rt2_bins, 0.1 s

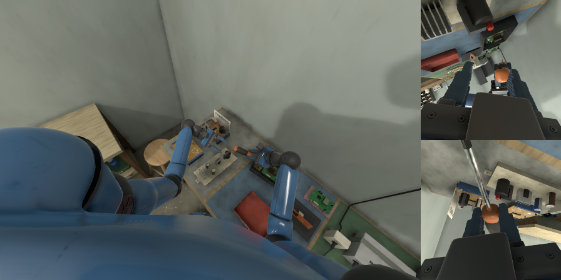R 510 -73 950, 34 61 -72, -93 13 -34, 26. L 517 82 945, -3 -89 -46, 77 -31 56, 56. Base. Camera 98 22 1622, 54 17 -83, 30 -95 0

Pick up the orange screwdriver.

0 128 128 128 128 128 128 255 129 119 131 112 145 130 104 128 128 128
